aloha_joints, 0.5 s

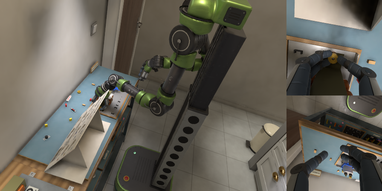R joints -13 -43 127 -50 -66 -80, 289 -262 143, 34 0 -94, -38 91 -14, 29, tips 0 -24 145, 12 22 146, -12 22 147. L joints -29 -4 89 -33 -57 -137, 461 92 53, 1 15 -99, 99 10 2, 12, tips 0 15 141, 12 -13 144, -12 -15 144. Torso joints 832. Base. Camera 139 1050 1021, 5 -78 -62, -95 -23 21
[-0.500, -0.065, 1.555, -0.584, -1.001, -2.398, 0.10, 0.000, 0.015, 0.141, 0.012, -0.013, 0.144, -0.012, -0.015, 0.144, -0.235, -0.752, 2.223, -0.865, -1.144, -1.388, 0.23, 0.000, -0.024, 0.145, 0.012, 0.022, 0.146, -0.012, 0.022, 0.147, 0.832, 0.000, 0.000, 0.000]

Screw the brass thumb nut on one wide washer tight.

[-0.444, -0.087, 1.587, -0.328, -0.889, -2.838, 0.00, 0.000, -0.005, 0.132, 0.012, 0.003, 0.137, -0.012, 0.004, 0.137, -0.237, -0.752, 2.223, -0.866, -1.145, -1.387, 0.23, 0.000, -0.024, 0.145, 0.012, 0.023, 0.147, -0.012, 0.023, 0.147, 0.832, 0.000, 0.000, 0.000]
